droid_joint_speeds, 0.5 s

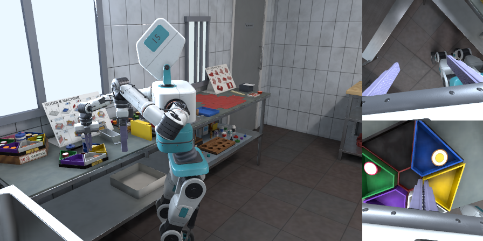R joints 82 21 -85 79 -98 91 137, 521 -89 900, 0 0 -100, -98 -18 0, 3. L joints 124 76 -90 126 117 -111 55, 300 320 1106, 0 0 -100, 0 -100 0, 128. Torso joints 373. Base. Camera 250 1572 1626, -15 -93 -32, -99 16 0

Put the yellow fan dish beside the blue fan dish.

[-0.01, -0.01, -0.01, -0.01, -0.01, -0.02, 0.00, 0.89, 0.00, 0.00, 0.00, 0.00, 0.00, 0.00, 0.00, 0.00, 0.000, 0.000, 0.000, 0.000]
